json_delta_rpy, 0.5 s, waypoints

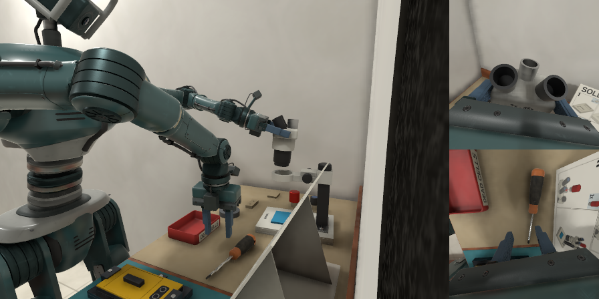R 407 86 93, -1 8 -100, 100 0 -1, 45. L 538 378 311, 94 7 -32, 7 -100 1, 96. Base. Camera 635 -503 418, -33 93 -18, 94 33 -2

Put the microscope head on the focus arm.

{"right": {"position": {"x": -0.3, "y": -0.4, "z": 0.3}}, "left": {"position": {"x": 1.4, "y": -20.7, "z": -6.8}, "rotation": {"roll": 0.6, "pitch": -4.2, "yaw": -6.6}, "grip": 0.78}, "base": {"forward": 0.1, "left": 0.1, "turn_left": 0.0}}
